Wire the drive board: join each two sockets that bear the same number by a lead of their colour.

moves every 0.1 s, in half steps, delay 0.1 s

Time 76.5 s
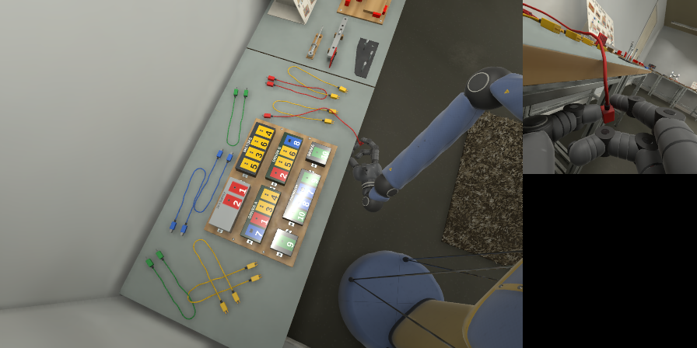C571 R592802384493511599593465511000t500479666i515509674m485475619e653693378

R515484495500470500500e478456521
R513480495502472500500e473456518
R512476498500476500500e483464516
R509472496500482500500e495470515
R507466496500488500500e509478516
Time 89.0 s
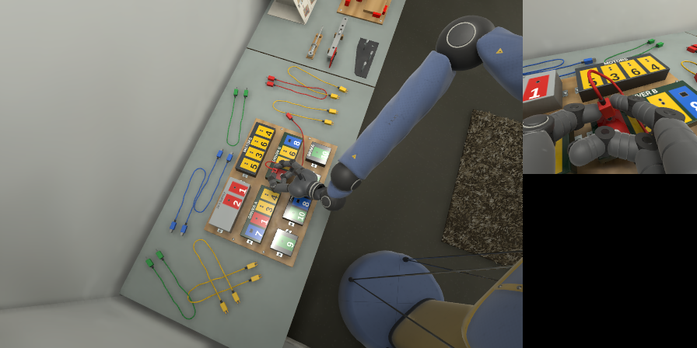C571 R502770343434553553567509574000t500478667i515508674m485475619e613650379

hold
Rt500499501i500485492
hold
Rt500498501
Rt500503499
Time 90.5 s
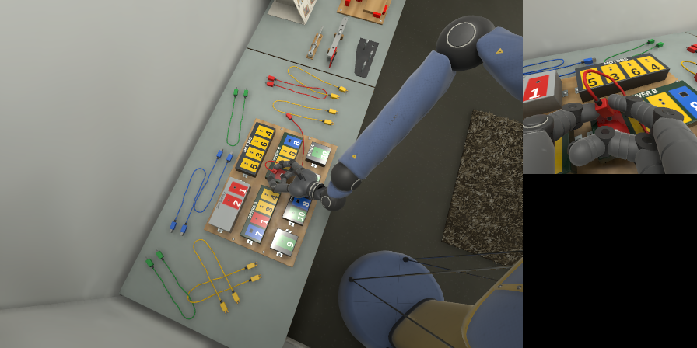C571 R502770343434553553567509574000t500475670i515506672m485475619e613650379

Rt500511494
hold
Rt500501500i500481488
Rt500502499i500479487
Rt500503497
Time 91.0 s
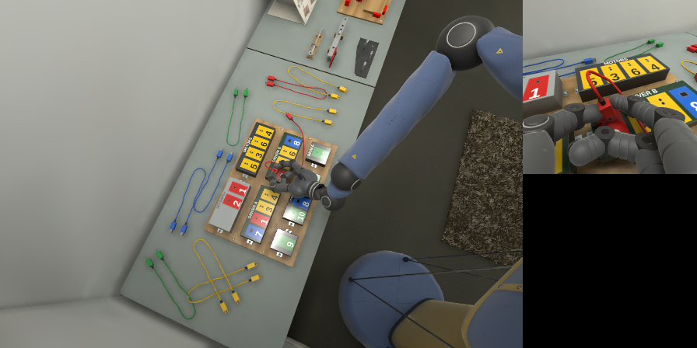C571 R502770343434553553567509574000t500478667i515507673m485475619e613650379

Rt500508495
Rt500511494
Rt500515493
Rt500518492
hold
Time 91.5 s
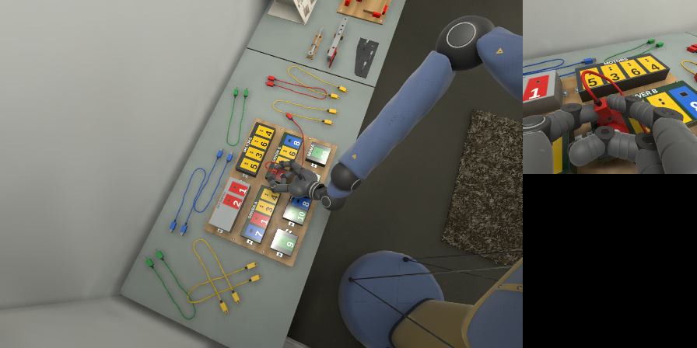C571 R502770343434553553567509574000t500475666i515504670m485475619e613650379

hold
hold
hold
R502498498489504508500
R502500500479510517500
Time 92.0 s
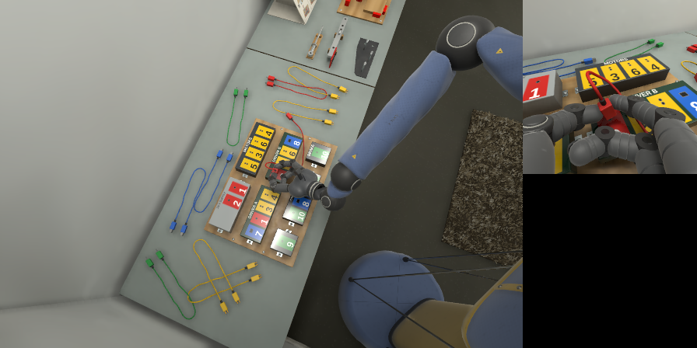C571 R502770343434553553567509574000t500480665i515507672m485475619e613650379

R504500501474512522500
R502500502476510521500
R500498502484506513500
hold
hold
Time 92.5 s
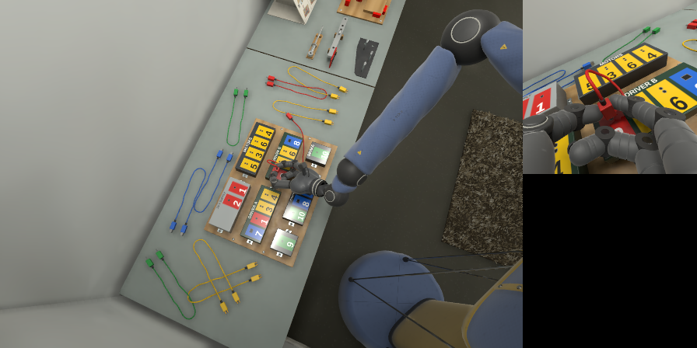C571 R503771344431553549570532564000t500480665i515507672m485475619e615648381

R497500495502506502500
R497502495504510501500
R497504495
R498502498
R498502498
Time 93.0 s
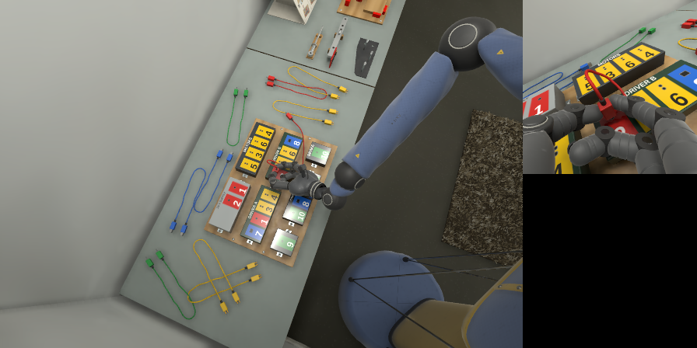C571 R502771343433552552572532561000t500480665i515507672m485475619e616652380

R498504498
hold
R499502496
hold
hold
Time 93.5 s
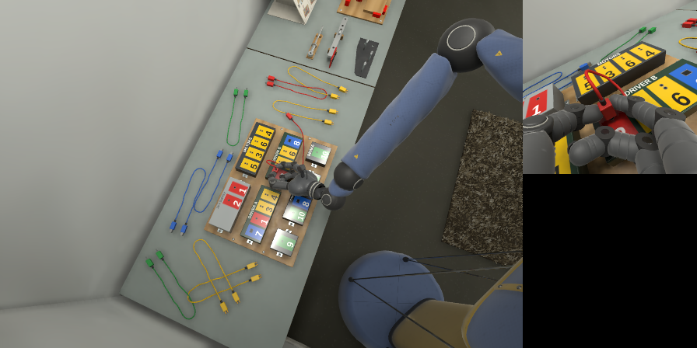C571 R502772344433552552572532561000t500480665i515507672m485475619e615653380

hold
hold
hold
R502500498
hold
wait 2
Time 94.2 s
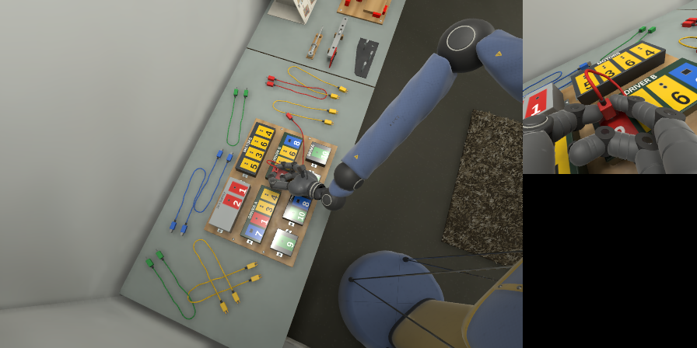C571 R502773344433552552572532561000t500480665i515507672m485475619e615653379

R500502498
R500504498500500498500
R500506498
R500508498
R500508498
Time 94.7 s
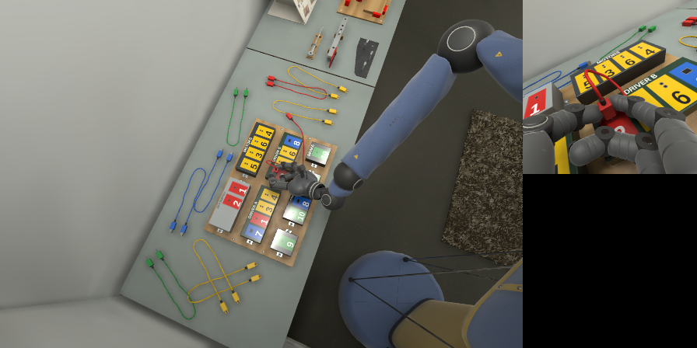C571 R502773344433553552573532561000t500480665i515507672m485475619e615653379

R502510498500500498500
R502510498
R502512498t500498504
R502512498500498498500
Rt500500504
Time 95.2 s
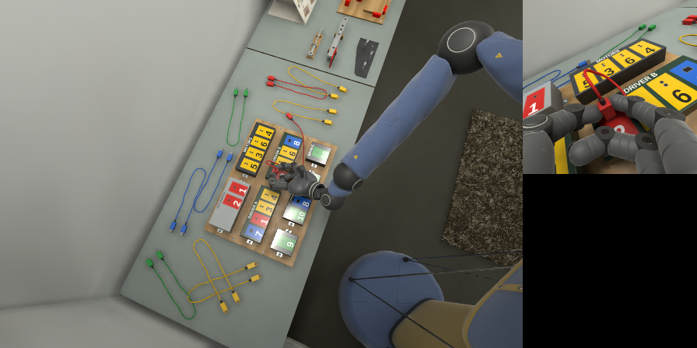C571 R502774344433553552573532561000t500479665i515507671m485475619e615654379

Rt500508499
Rt500515495m500500502
Rt500517493m500501503
R497502496
R497498496
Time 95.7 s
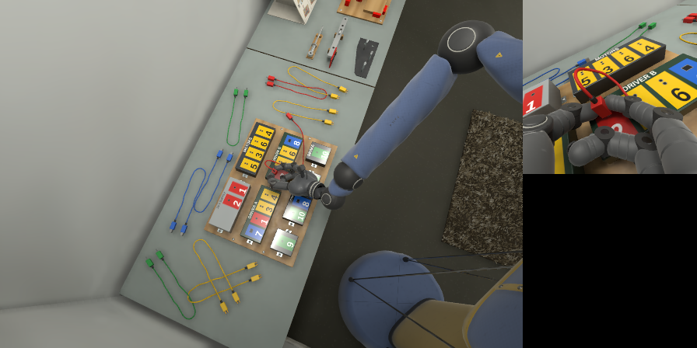C571 R502775344433554551572532561000t500474670i515503669m485474619e616654379

R499494496
R499490496t500504499m500500498
R499486496t500508496
R499480496t500509494m500499498
R499476496t500511494
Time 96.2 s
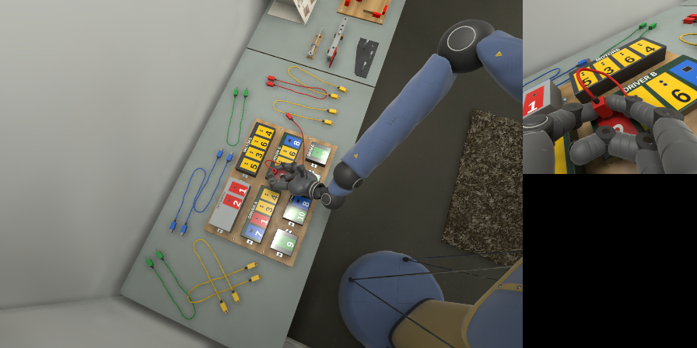C571 R502774344433554551573531561000t500474670i515503670m485475619e616653380

R500474498t500513493
R500468498t500516493
R500462498e521502512
R500466498
R500480498
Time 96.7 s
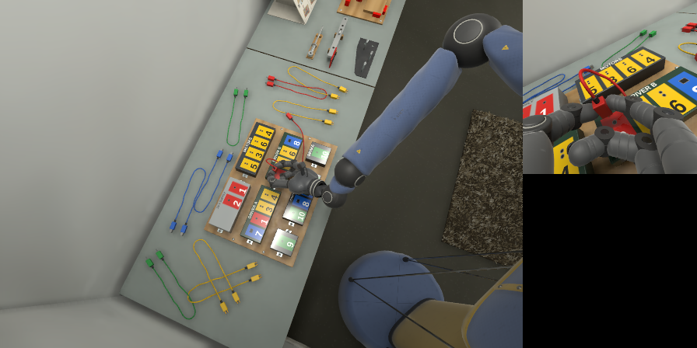C571 R502766344433554551573531561000t500475668i515504670m485474619e619652383

hold
hold
R496480499498502500500t500504499
R492462500491506504500t500503499i500487493
R488458502477510507500
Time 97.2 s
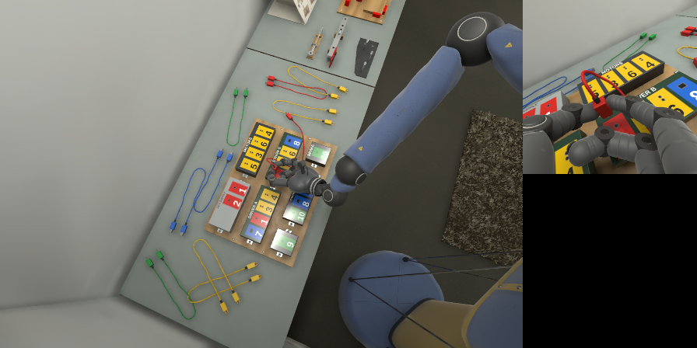C571 R502763344433554551573532561000t500475668i515504670m485474619e622653384

R483470508465516509500i500489494
R480476510460520512500t500506498
R477484509460520512500
R477486507461520510500
R477490509461522510500
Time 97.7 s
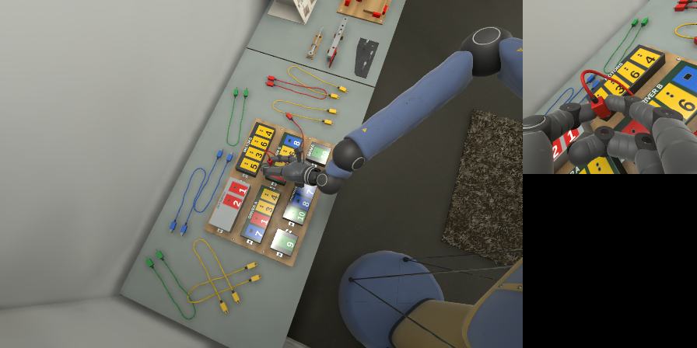C571 R497756346436564543577552537000t500473669i515502669m485474619e637669386

R479490508459522510500
R481492508461524508500
R482494510460526506500
R481496506460526506500
R479496506462526506500
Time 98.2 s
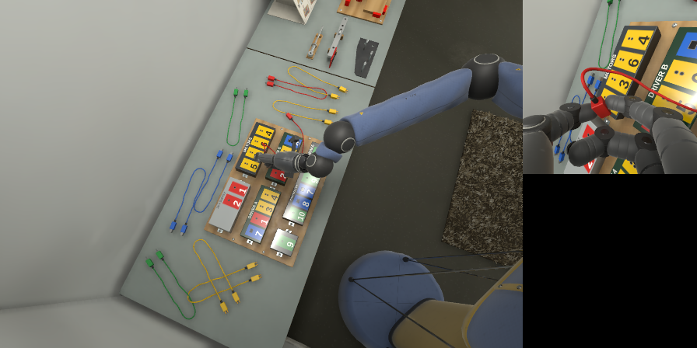C571 R492755348440574531577563499000t500473669i515502669m485474618e644686379

R481496506462526504500
R481496508462526502500
R481498508462528502500
R481498506463530499500
R483500506465530499500
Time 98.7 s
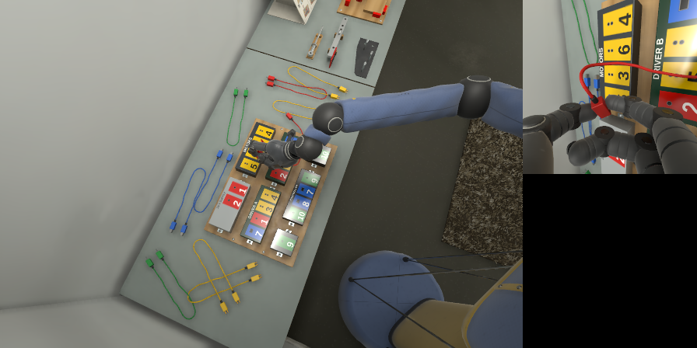C571 R487754350444581518571557459000t500473669i515502669m485474618e642696370

R481498506465530497500
R483502508465528497500
R481502506464530495500
R483504508466530495500
R481504506466532493500
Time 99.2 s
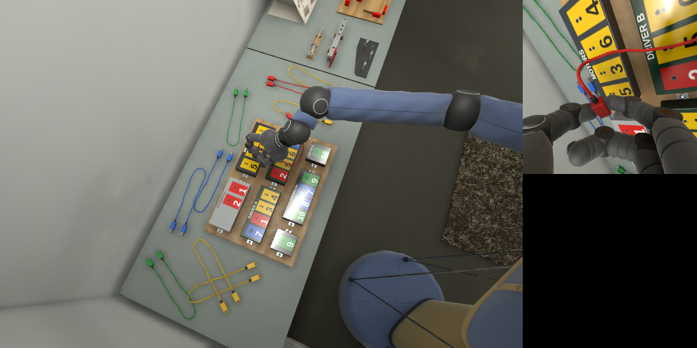C571 R483756352450587504557536426000t500473669i515502669m485474618e634701362

R483508506465532491500
R483510506465532491500
R485512505467532490500
R485514505467532490500
R487516505469530488500
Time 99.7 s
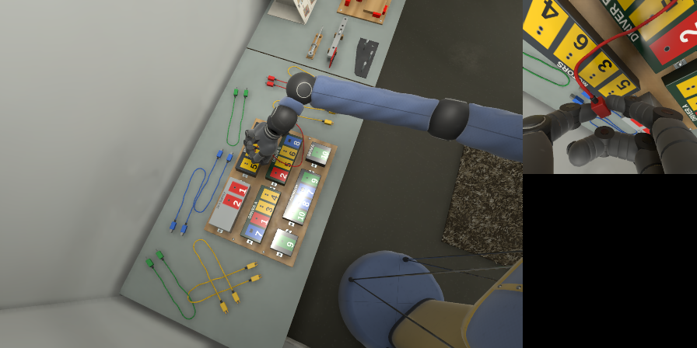C571 R478759354457590489533505406000t500473669i515502669m485474618e623700356

R489520504469530486500
R491524504471532486500
R494530499475528487500
R496534501479522488500
R496530501488512492500
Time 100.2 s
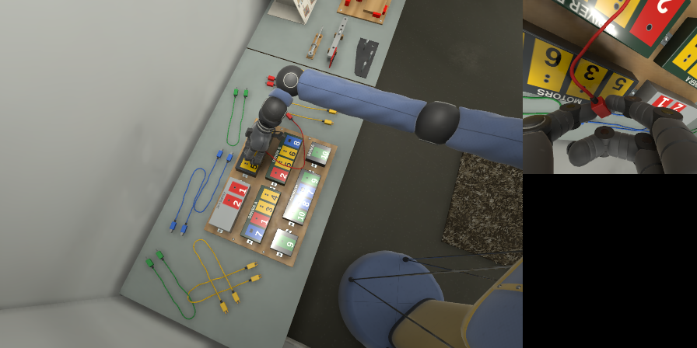C571 R476765355463590476506476403000t500473669i515502669m485474618e613695351

R500522500
R501510496
hold
R501504496500500500500t500504499i500489494
Ri500488494
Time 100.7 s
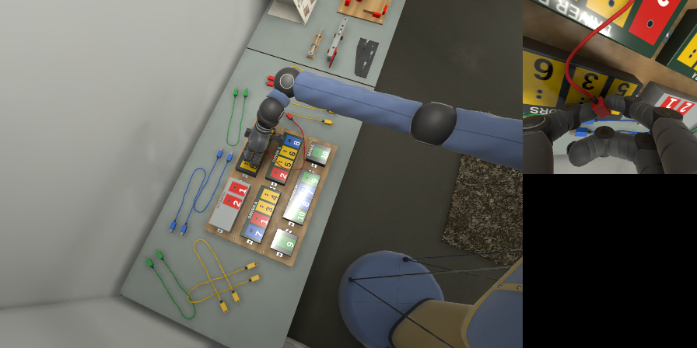C571 R475770355465590473500471404000t500473669i515503669m485474618e611694350

Ri500488493
Rt500504499i500508504
R501502496
Rt500503499i500508504
Ri500509504
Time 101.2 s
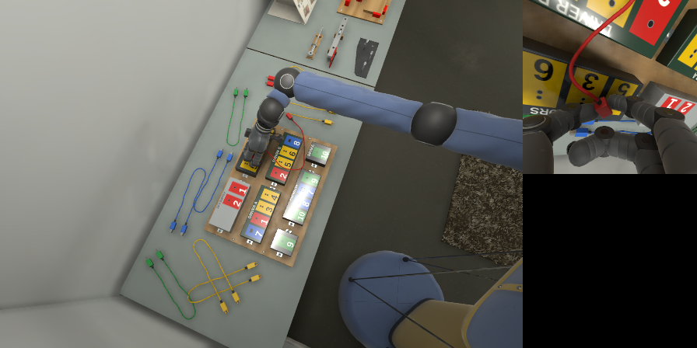C571 R475770356465590473500471404000t500475668i515507672m485474619e610694350

hold
Ri500509504
Ri500509504
Rt500501500
hold
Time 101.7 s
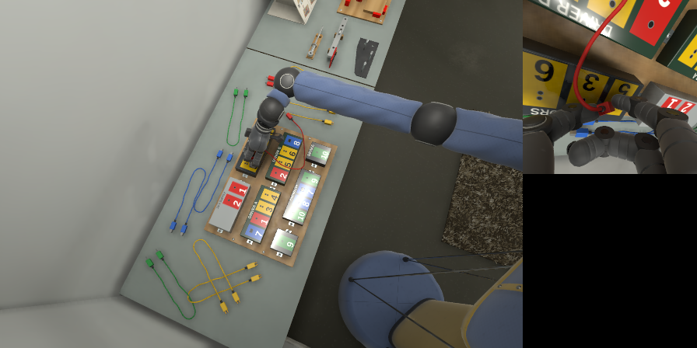C571 R475770356465590473500471404000t500476668i515511673m485474618e610694350

Ri500509503
hold
Rt500501499
Ri500509503
Ri500509503
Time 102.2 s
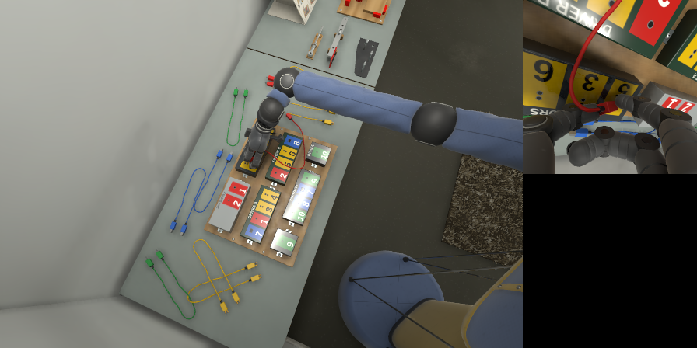C571 R475770356465590472500470404000t500477668i515517675m485474618e610694350

hold
Ri500505501
Ri500500499
Ri500495498
Ri500492497
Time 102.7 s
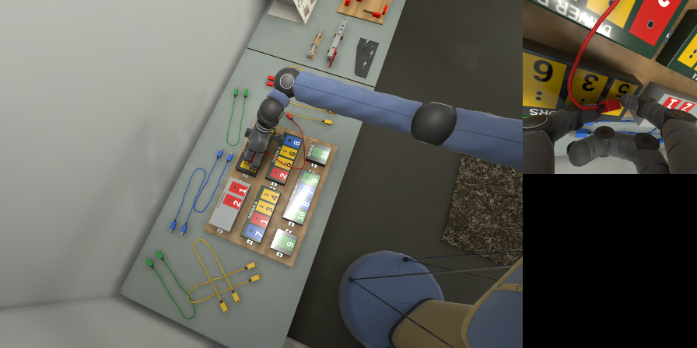C571 R475770355465590472500470404000t500477667i515524677m485474618e610694350

Ri500492498
R500496498i500493498
R498494500t500501500i500494499
R494490501i500496501
R494486501t500502499i500499501
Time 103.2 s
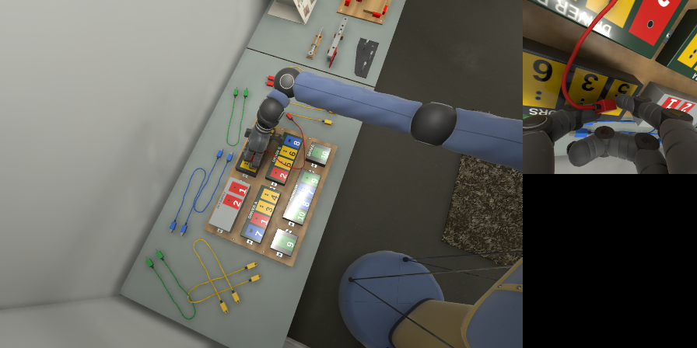C571 R475770356465590473500471404000t500477667i515516674m485474619e610694350

R496482501i500502502
R498478500i500505501
R498470498t500501500i500506501
R498460498i500503500
R498448498i500500499
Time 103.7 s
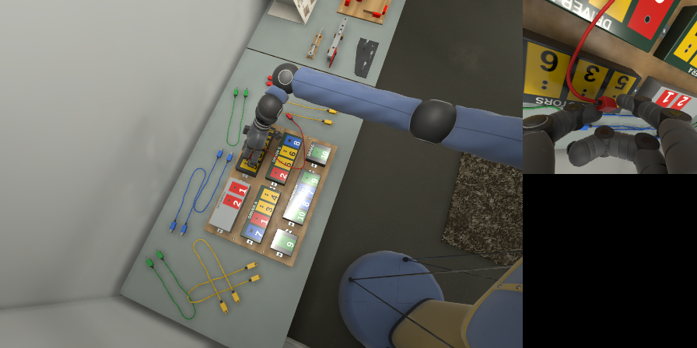C571 R474766356465590473500471404000t500479666i515519676m485474618e609692351

R500436498i500498500
R500424498i500499501
R501420496500500500500i500499501e495454534
R499422496i500499501e499440547
R500432498i500499501e499436547
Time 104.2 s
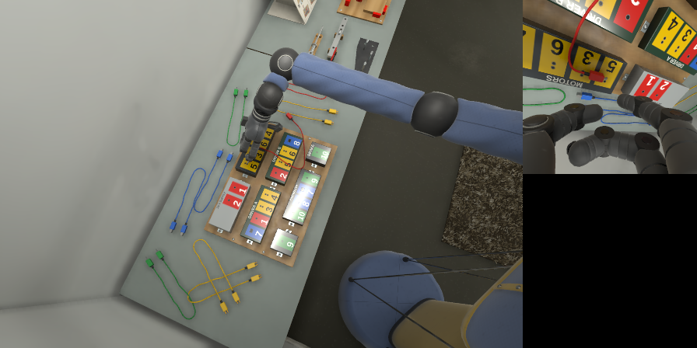C571 R474749356464589473500471404000t500479666i515519677m485474619e609686355

R502460498e495456527
R502482498
hold
hold
hold
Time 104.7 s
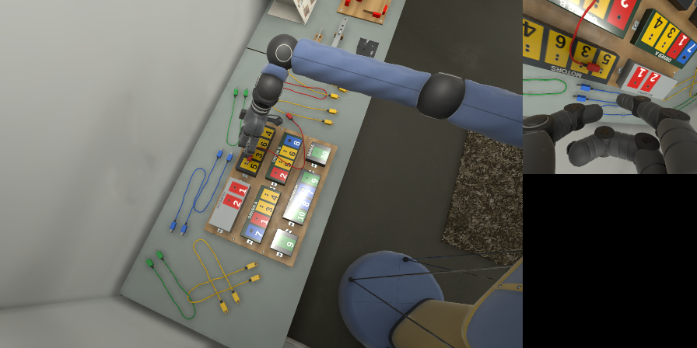C571 R474740357465590473500471404000t500479666i515518678m485474618e609678362

B503496506
B510488517
B519479530
B527472542
B535465553
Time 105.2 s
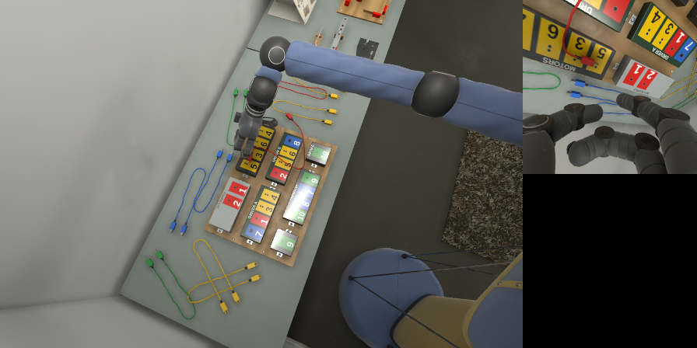C571 R469740353466590472504471404000t500479666i515518678m485474618e604678365

B540459561
B544455567
B545454570
B547453571
B544456566
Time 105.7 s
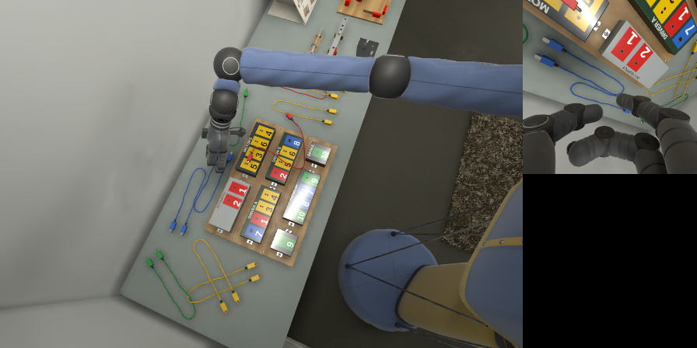C571 R446740338473589464525471408000t500479666i515518678m485474618e575678379

B540459562
B535464554
B528471544
B521479532
B511488518
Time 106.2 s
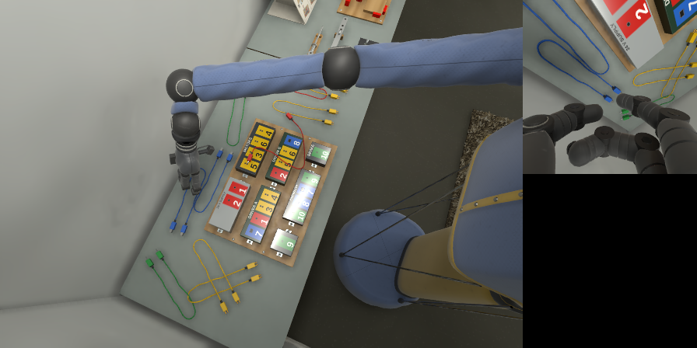C571 R427741320481590460544471415000t500479666i515518678m485474618e546678386

hold
hold
hold
hold
hold
